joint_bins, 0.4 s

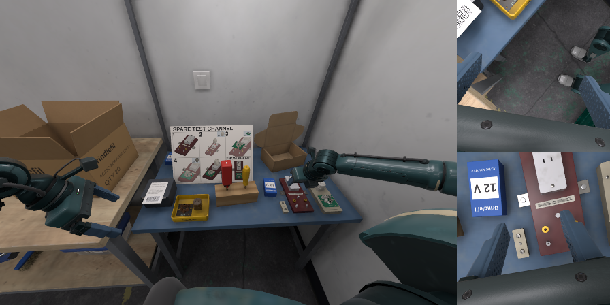R joints 63 85 -86 111 57 -53 55, 433 -451 931, 41 -13 -90, -28 -96 1, 58. L joints 43 49 -34 114 -97 93 -28, 432 182 1042, 9 -44 -89, -98 -22 1, 110. Torso joints 469. Camera 112 -29 1413, 76 -27 -59, -33 -94 0

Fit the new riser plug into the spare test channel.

117 148 129 75 186 169 43 134 128 128 128 128 128 128 128 255 128
